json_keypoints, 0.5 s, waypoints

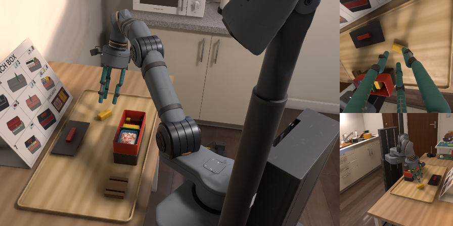R 650 -98 913, -4 32 -95, 88 -44 -18, 46. Base. Camera -215 601 1672, 50 -63 -59, -75 -66 7
{"arm": {"points": [654.9, -135.9, 1026.4, 621.1, -83.3, 918.8, 679.2, -112.0, 906.7]}, "base": [0.0, 0.0, 0.000]}

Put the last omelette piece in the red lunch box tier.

{"arm": {"points": [657.3, -118.9, 977.5, 624.9, -64.5, 870.3, 683.7, -92.2, 858.8]}, "base": [0.0, 0.1, 0.000]}
